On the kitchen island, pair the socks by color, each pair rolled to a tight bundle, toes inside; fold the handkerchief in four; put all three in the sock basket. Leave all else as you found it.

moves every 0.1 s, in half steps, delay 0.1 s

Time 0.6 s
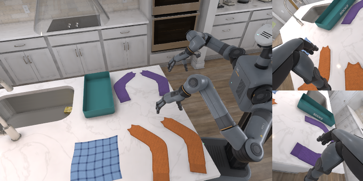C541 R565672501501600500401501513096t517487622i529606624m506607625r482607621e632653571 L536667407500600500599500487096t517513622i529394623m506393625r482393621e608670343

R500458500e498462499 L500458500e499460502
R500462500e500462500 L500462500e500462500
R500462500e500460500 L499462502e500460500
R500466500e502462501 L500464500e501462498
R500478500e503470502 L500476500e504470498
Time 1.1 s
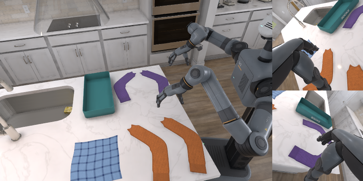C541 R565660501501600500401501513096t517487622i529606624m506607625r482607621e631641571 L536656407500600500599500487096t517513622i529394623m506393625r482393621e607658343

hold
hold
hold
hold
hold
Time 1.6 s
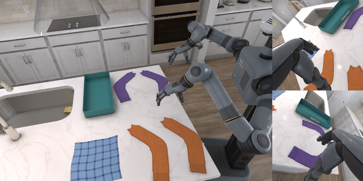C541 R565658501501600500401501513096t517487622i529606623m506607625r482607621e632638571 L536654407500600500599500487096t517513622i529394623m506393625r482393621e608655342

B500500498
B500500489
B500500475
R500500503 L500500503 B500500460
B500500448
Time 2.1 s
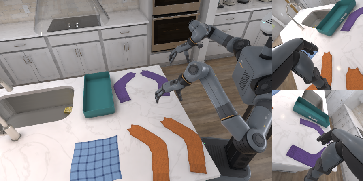C541 R568658505501600500401501517096t517487622i529606623m506607625r482607621e635638573 L534654413500600501598501482096t517513622i529394623m506393625r482393621e605655345

R503500507 B500500440
L502498504 B500500432
B500500428
L500500500 B500500424
B500500424
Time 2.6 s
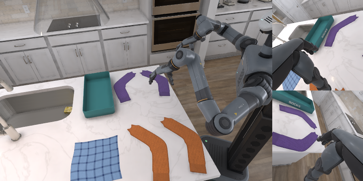C541 R585658532501600500408501540096t517487622i529606623m506607625r482607621e665637580 L530654451500600501591500459096t517513622i529394623m506393625r482393621e582655365

R502500501 B500500426
B500500432
B500500440
B500500449
R498498496 B500500460
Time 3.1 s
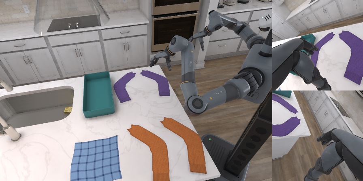C541 R609658554500600499422501562096t517487622i529606623m506607625r482607621e700637580 L535654489500600500578500437096t517513622i529394623m506393625r482393621e564655394

B500500473
L498500496 B500500487
R497500498 B504500497
B516500501
B531500501
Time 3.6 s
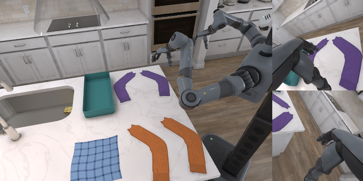C541 R616658559500600500426500568096t517487622i529606624m506607625r482607621e711638578 L538653500500600501573501432096t517513622i529394623m506393625r482393621e559655405

B544500501
B552500500
B555500500
B554500500
B547500500
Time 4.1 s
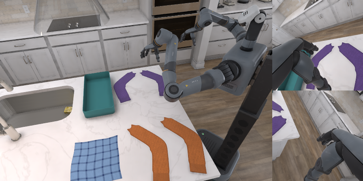C541 R595659577501600499426501568096t517487622i529606623m506607625r482607621e693638594 L518654518500600500573500432096t517513622i529394623m506393625r482393621e541655421

L505496494 B536500499
B522500499
hold
hold
R509494491
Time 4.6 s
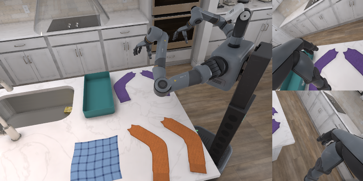C541 R585659586501600499426501568096t517487622i529606623m506607625r482607621e681638605 L507654527500600500573500432096t517513622i529394623m506393625r482393621e529655432

hold
hold
hold
hold
hold
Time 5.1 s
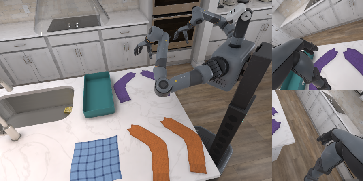C541 R586658586501600499426501568096t517487622i529606623m506607625r482607621e681637605 L508654527500600500573500432096t517513622i529394623m506393625r482393621e529655432

hold
B500500503
B502500511
B503500522
L497502498 B505500534
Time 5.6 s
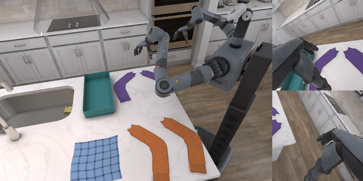C541 R584658585500600499425501566096t517487622i529606623m506607625r482607621e680637605 L507654524500600501575501433096t517513622i529394623m506393625r482393621e530655431

R497500498 B506500543
B507500551
R497500498 L500500497 B508500558
B509501564
B510501570
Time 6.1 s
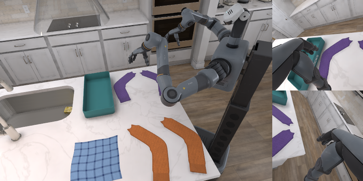C541 R562658573500600499414501552096t517487622i529606623m506607625r482607621e656638610 L498654499500600501585501448096t517513622i529394623m506393625r482393621e536655413

B511501575
L498500496 B511501578
R500498497 B512501580
L501498498 B512501581
R501500498 B512501581
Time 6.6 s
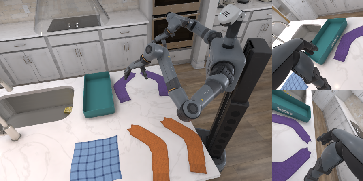C541 R534658547501600500403501525096t517487622i529606623m506607625r482607621e613638609 L493654458500600500597500474096t517513622i529394623m506393625r482393621e554655387

B511501578
B510501574
B510501570
B509501563
B508501557
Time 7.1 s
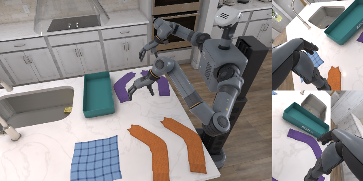C541 R514658514501600500400501497096t517487622i529606623m506607625r482607621e572638596 L500654417499600500600501503096t517513622i529394623m506393625r482393621e579655366

R500500503 L500500503 B507501549
B506501540
B504501530
L500498503 B503500520
R502498504 L499498504 B502500511
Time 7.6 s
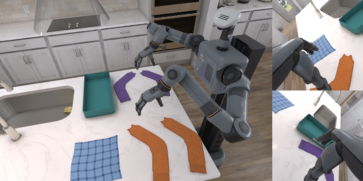C541 R508658494501600500402501481096t517487622i529606623m506607625r482607621e550638583 L509654396499600500598500518096t517513622i529394623m506393625r482393621e597655358

R501500506
hold
hold
hold
hold
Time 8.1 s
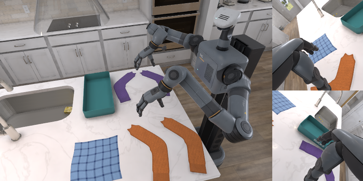C541 R507658493501600500402501480096t517487622i529606623m506607625r482607621e548637582 L510654396499600500598501519096t517513622i529394623m506393625r482393621e598655357

hold
hold
R508510486500498500500t500502501i500498501m500497500r500497500 L513510492t500498501i500502501m500503500r500503500
R519520467500494500500t500508502i499492501m500492500r501492500 L527522483500502500500t500492502i499508501m500508500r501508500
R531534441500490500500t500511501i499489501m500488500r501488500 L547538470t500489501i499511501m500512500r501512500
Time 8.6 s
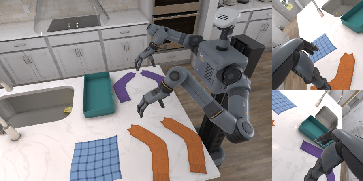C541 R508660491501600500402501479096t517489622i529604624m506605625r482605621e547638581 L511655395499600500598501519096t517511622i529396624m506395625r482395621e600655357

R540546421500488500500t500511501i499488500m500488500r501489500 L562552459500504500500t500489501i499512500m500512500r501512500
R546552412500486500500t500512500i499489500m500488500r501488500 L571560453500504500500t500488500i499511500m500512500r501512500
R546554412500484503500t500511500i499488500m500488500r501488500 L573560454500504500500t500489500i499512500m500512500r501512500
R545556414499484502500t500511500i499488500m500488500r501488500 L572562456500504497500t500489500i499512500m500512500r501512500e597560516
R547556415500486500500t500511500i499488500m500488500r501488500 L572562456500504497500t500489500i499512500m500512500r501512500
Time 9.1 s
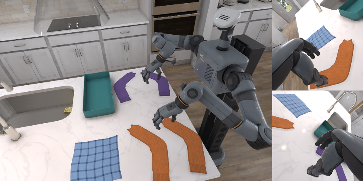C541 R520673470500600500406500467061t517507624i527584625m506585625r484585621e537644567 L529670383498600500599501516061t517493624i527416625m506415625r484415621e624664354

R545554414500486500500t500510500i500495500m500490500r501494500e470534422 L572562456500504497500t500490500i500505500m500510500r501506500
R546554412499484502500t500508500i500495500m500495500r500495500 L573564454500504497500t500492500i500505500m500505500r500505500
R549554412499484502500t500502500m500497500r500497500 L574562452500504497500t500498500m500503500r500503500
R548554414500486500500t500499500i500499500m500499500r500497500 L573560454500504497500t500501500i500501500m500501500r500503500
R545556414498486499500t500504499i500497499m500497499 L573562457498504499500t500496499i500503499m500503499
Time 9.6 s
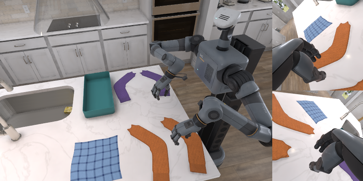C541 R532688446500600501411500454039t517518624i526574625m506574625r485575621e530651545 L548686371500600500599500512039t517482624i526426625m506426625r485425621e650679365

R544554416497486500500t500502500i500499500m500499500e503530418 L571562457500504500500t500498500i500501500m500501500
R544554416499484502500t500504500i500497500m500499500e508530417 L571560457501504498500t500496500i500503500m500501500
R543550420500486500500t499500500i500500501m500501500e511526424 L568556458500504497500t499500500i500500501m500499500
R533538437498490499500i500501500m500501500e511520444 L551544468i500499500m500499500
R521526458497492500500t500499500i500501500 L534530480500502500500t500501500i500499500
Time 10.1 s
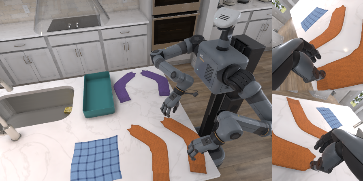C541 R544702424500600501418501443035t517521624i526572625m506573624r485574621e530658522 L567702359500600500600500508035t517479624i526428625m506427624r485427621e670686382

R509512481 L516514492
hold
R499500502
hold
R500502500
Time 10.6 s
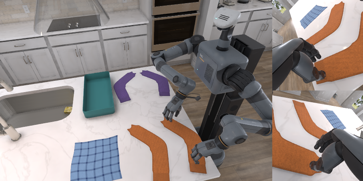C541 R546705420500600500419500441036t517520624i526573625m506573624r485574621e532660518 L570705357500600500600500507036t517480624i526427625m506427624r485427621e673686386

R498508499 L498508499
R496518499 L498518499
R493532500 L497532498
R493542500 L494542498
R496544499 L497544498
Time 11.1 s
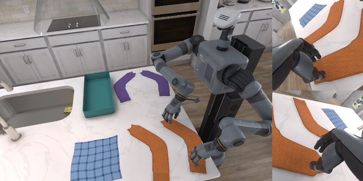C541 R545710419500600500419500441036t517520624i526573625m506573624r485574621e532661518 L569710357500600500600500507036t517480624i526427625m506427624r485427621e673687387

R498542499e508522503 L498538499
R500534500 L500532500
R502526501 L502526501
R499518502 L500518503
R500512500 L502512501
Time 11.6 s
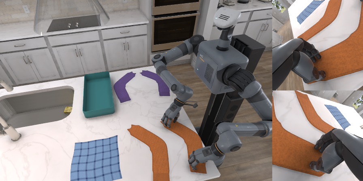C541 R545719419500600500419500441036t517520624i526573625m506573624r485574621e533666519 L568718357499600500600501507036t517480624i526427625m506427624r485427621e674688390

L500514500
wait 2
L501510498i500499500
L501508498m500499501
R497508500
Rt500499501
Rt500498501 L500508500
hold
Rt500502500i500497500m500498501r500497500 Lt500498500i500502500m500502500r500503500
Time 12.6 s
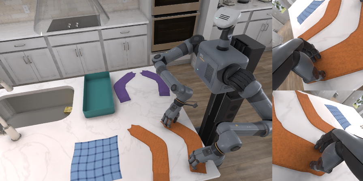C541 R545719419500600499419500441036t517521624i526573625m506573624r485574621e533666519 L569718357499600500600501507036t517479623i526427624m506427624r485427621e674689390

R498508499t500505500i500495500m500495500r500495500 L499508502t500495500i500504500m500505500r500505500
R500508497i499495500m500495500r500495500 Lr500505500
R499508494t500506500i499495500m500495500r500495500 L498506503t500496500i500504500m500505500r500505500
Rt501506500i499494500m500495500r500494500 Lt500496500i500504500m500504500r500505500
R498508496t501506500i499494500m500495500r500494500 L498508503t500496500i500504500m500504500r500505500
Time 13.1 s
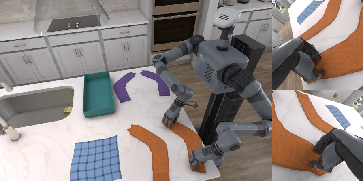C541 R545719419500600500419500441026t516525624i525567625m506567625r486567621e534666518 L568718357499600500600501507026t516475623i525431624m506433624r486433621e674689390

R498508496t501506500i499494500m500495500r501494500 Lt501496500i500504500m500504500r500505500
Rt501506500i499494500m500495500r501494500 Lt501496500i500503500m500504500r500505500
R500510497t501507500i499494500m500495500r501494500 L499506502t501496500i500503500m500504500r500505500
Rt501507500i499493500m500495500r501494500 Lt501495500i500503500m500504500r500505500
Rt501507499i499493499m500495500r501494500 Lt500495500i500503500m500504500r500506500
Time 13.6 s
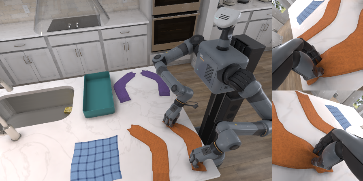C541 R546719418500600500419500441010t516531624i524557625m506559625r487557621e534666517 L568718358499600500600501507015t517470624i525437624m506439624r486441621e674689390

R497510498t501508499i499493499m500495500r501494500 Lt500495500i500503501m500504501r500506500
Ri499494499m500495500r501494499 Lt500495500i500503501m500504501r501506500
Rt501505500i500495499m500495500r500495499 Lt500495500i500504500m500505500r501506500
Rt501501500m500495500 Lt500495500i499506500m500505500r500505500
Rt501503499i500498499 Lt500495500i499506500m500505500
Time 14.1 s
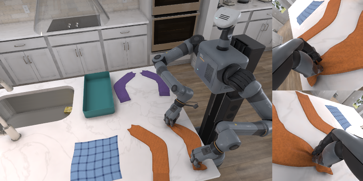C541 R545719418500600499419500441000t516537624i524551625m506552625r487549621e534666517 L568718358499600500600501507003t516463624i525442625m506446625r487450621e674689390

Rt502515495i499491497m500496498 Lt500494500i499506500m500505500
Rt504528489i499484493m500494496 Li499507499m500506499
Rt505536482i498479490m500492494 Lt501495499i499507499m500502499
Rt505534483 L501510498t502480494i499512496m500507497
Rm500491495 Lt504468486i499518492m500510494
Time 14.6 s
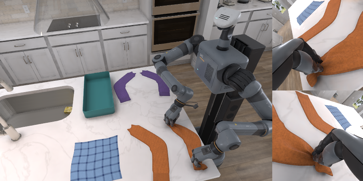C541 R545720418500600499419500441000t515541623i524549624m506551624r487548621e534666517 L568718358499600500600501507000t516463625i524447626m506448626r487452621e674689390

Lt506460480i498521489m500513493
Lt506459480i498521490m500514493
hold
Lt506461481
R498504499 L501506498
R498500499 L501502498
R498486499 L498488499
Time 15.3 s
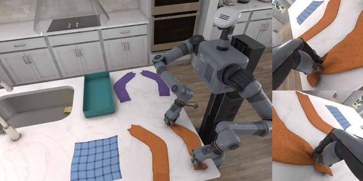C541 R545720418500600499419499441000t515541623i524548624m506551624r487548621e534666517 L568718358499600500600501507000t516461625i524448625m506448625r487452621e674689390

R500468500 L498472499
R501452498m500489495 L499456502
R501440498e495480494 L500444503
R503446500e496484495 L500450503
R503462500 L499466502
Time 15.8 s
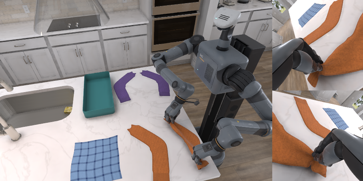C541 R545710418500600500419500441000t514542623i523547624m506552625r487548621e532662516 L568710358499600500600501507000t515461625i524448625m506448626r487452621e673687387

R500480500 L499482502
hold
L500498500
hold
hold
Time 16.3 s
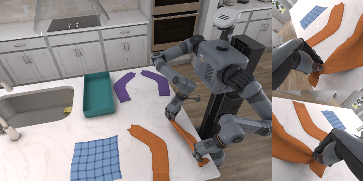C541 R546705418500600500419500441000t514542623i523547624m506552625r487548621e532660516 L568705358500600500600500507000t515461625i524448625m506448626r487452621e672686385

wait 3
R500500500
R498498499
R494490498 L494492498
R485480497 L485480497
R469466495500498500500 L472464494500498500500
R456454493 L459452495500496500500
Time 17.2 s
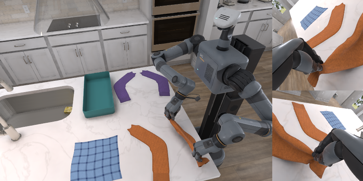C541 R544702417500600500419500441000t514542623i523547624m506552625r487548621e532659516 L567703358500600500600500507000t515461625i524448625m506448626r487452621e671686383

R440458491500496500500e494482508 L444458492
R424472492e496490509 L433472491500496500500
R411488493500496500500e496494512 L424488492500496500500
R406498493500494500500e497498510 L418500490500494500500
R406506493 L418506490
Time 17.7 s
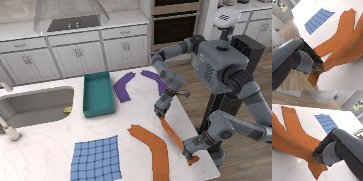C541 R527694415500600500421500438000t514542623i523547624m506552625r487548621e530654518 L551694356500600500599500511000t515461625i524448625m506448626r487452621e656682370

R409510493500496500500 L421510490499496502500
R423518491 L432520488
R439530488499498502500 L445532487499498502500
R453542486 L456542485
R463546486 L463548486
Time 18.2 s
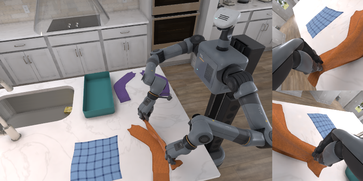C541 R504698412500600500424500436000t514542623i523547624m506552625r487548621e530655517 L531698353501600500599499514000t515461625i524448625m506448626r487452621e640679362

R469548485 L468550486
R471544486 L472546487
R474540488e511520481 L475540490
R477534491 L479536492
R485526494 L485526494
